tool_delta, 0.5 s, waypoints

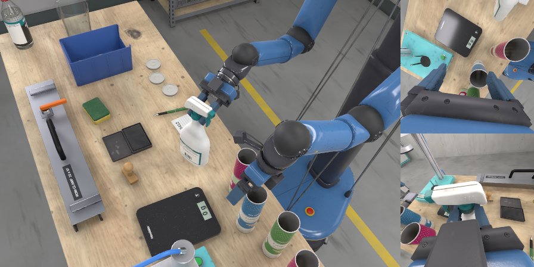R 35 804 652, -59 44 -67, -75 0 66, 33. L 158 803 428, -26 96 1, 70 18 69, 94. Camera 1955, 4 80 59, 100 -5 0

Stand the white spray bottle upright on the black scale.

R539451581510500495488 L499500500500500500500
